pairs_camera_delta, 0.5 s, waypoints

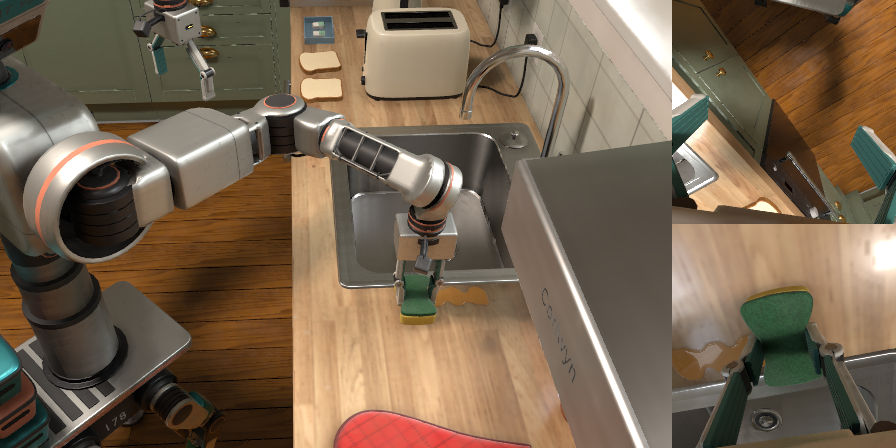R 149 131 1237, -1 74 68, -100 3 -5, 44. L -318 -291 1407, 0 74 68, -74 -45 49, 144. Camera 962, 0 -74 -68

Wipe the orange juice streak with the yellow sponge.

R: position x=+85 y=-2 z=+5 rotation rx=+0.2 ry=+0.5 rz=-0.5 grip=-3 | L: position x=+1 y=+0 z=+0 rotation rx=+0.0 ry=-0.1 rz=+0.1
